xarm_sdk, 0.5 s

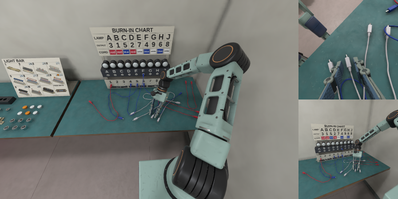R 432 70 29, -40 31 -86, 61 79 0, 30. Camera -3 130 708, 64 -4 -77, -6 -100 0
arm.set_servo_cartesian([432.2, 70.3, 29.3, 179.9, -30.2, 142.6])
arm.set_gripper_position(185)

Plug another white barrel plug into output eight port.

arm.set_servo_cartesian([424.4, 77.4, 23.3, 179.9, -30.1, 142.6])
